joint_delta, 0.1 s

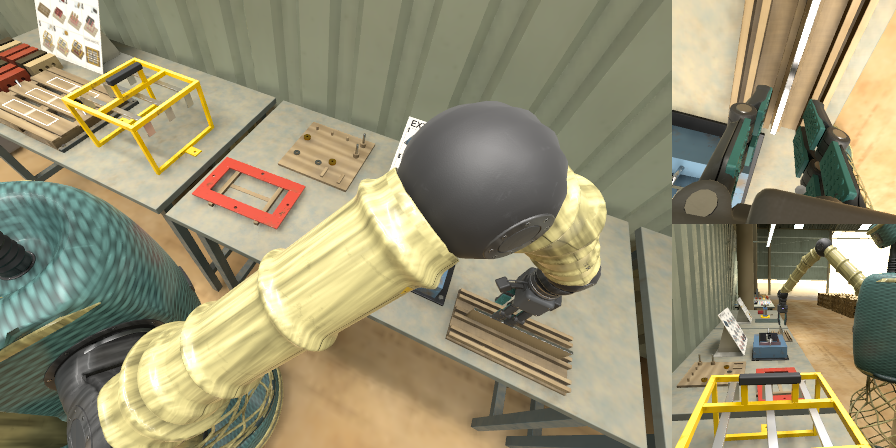R joints 137 13 -17 92 3 -44 42, 768 -487 140, 0 0 -100, -91 -42 0, 34. Torso joints 649. Base. Camera 249 -404 863, 39 42 -82, 78 -62 5

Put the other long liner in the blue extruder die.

R485513498476498493492500
